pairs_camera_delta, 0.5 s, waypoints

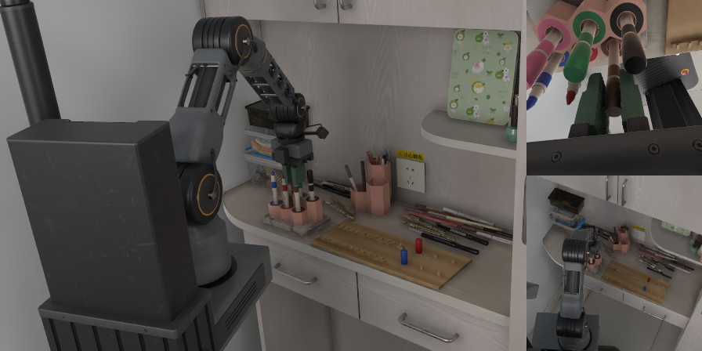R 80 7 1633, 11 92 38, 71 19 -68, 15. Base. Camera 776, -11 -92 -38

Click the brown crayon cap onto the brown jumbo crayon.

position x=+1 y=+5 z=+2 rotation rx=-0.2 ry=+0.0 rz=+0.0 grip=+15 | base forward=+0 left=+0 turn_left=+0.0
